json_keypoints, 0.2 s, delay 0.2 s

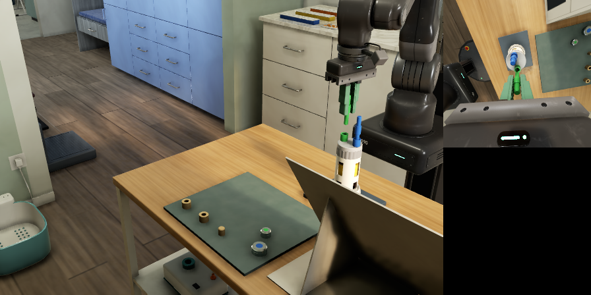R 486 94 252, -1 0 -100, 99 -14 -1, 12. Base. Camera 1340 752 680, -53 -72 -45, -80 60 -3
{"arm": {"points": [486.8, 94.2, 372.0, 470.1, 96.7, 252.1, 502.2, 92.2, 251.9]}, "base": [0.0, 0.0, 0.000]}

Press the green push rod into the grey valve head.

{"arm": {"points": [487.8, 92.8, 357.1, 474.0, 94.9, 237.1, 500.3, 91.1, 237.0]}, "base": [-0.1, 0.0, 0.000]}
